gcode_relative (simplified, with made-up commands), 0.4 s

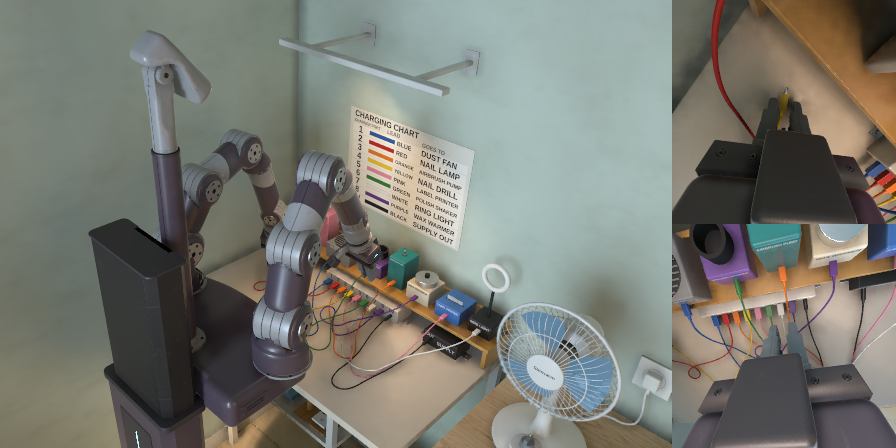R 475 -82 164, 37 0 -93, -1 -100 0, 14. L 488 287 25, 28 17 -95, 52 -85 0, 20. Base. Camera -642 -956 1154, 64 57 -51, 69 -73 4

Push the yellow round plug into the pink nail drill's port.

T2 G91 G1 X2.9 Y1.4 Z-9.5
